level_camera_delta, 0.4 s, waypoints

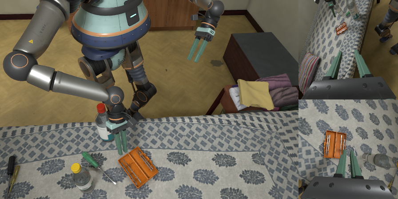R -82 740 355, 10 89 -45, -77 -22 -60, 11. L 212 592 732, -38 72 -58, -42 42 80, 40. Camera 896, 2 77 64, 100 -3 0

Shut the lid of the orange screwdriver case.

R599568560466499543500 L500500500
